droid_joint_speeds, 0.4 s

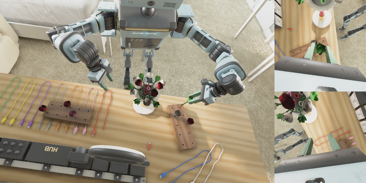R joints 131 48 -76 93 -74 92 -17, 550 -220 265, 11 33 -94, 92 -40 -3, 51. L joints 121 36 -70 63 111 -99 -87, 616 223 216, -11 -50 -86, -88 45 -15, 36. Torso joints 348. Base. Camera 961 -135 880, -51 8 -86, 5 100 7

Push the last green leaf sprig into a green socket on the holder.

[-0.02, 0.28, -0.10, -0.15, -0.37, 0.25, -1.10, 0.54, -0.35, 0.04, 0.42, 0.06, 0.65, 0.15, -0.21, 0.72, -0.002, 0.000, 0.000, 0.000]
